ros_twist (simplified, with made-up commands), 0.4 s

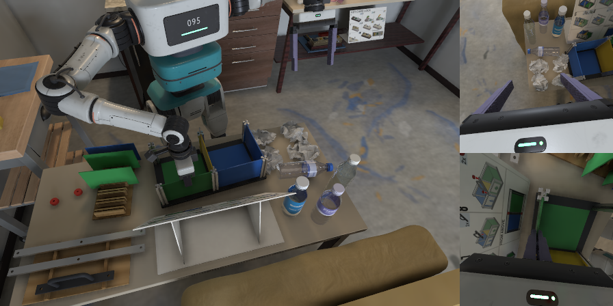R 476 -239 869, 0 0 -100, -97 25 0, 3. L 429 311 1109, 42 -12 -90, -29 -96 0, 128. Base. Camera 939 -373 1616, -52 34 -79, 54 84 1

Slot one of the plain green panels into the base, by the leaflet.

right_twist: {linear: {x: 0.000, y: 0.000, z: -0.010}, angular: {x: 0.00, y: 0.00, z: 0.00}}
right_gripper: {position: 0.024}
left_twist: {linear: {x: 0.000, y: 0.000, z: 0.000}, angular: {x: 0.00, y: 0.00, z: 0.00}}
left_gripper: {position: 0.128}
cmd_vel: {linear: {x: 0.000, y: 0.000}, angular: {z: 0.000}}
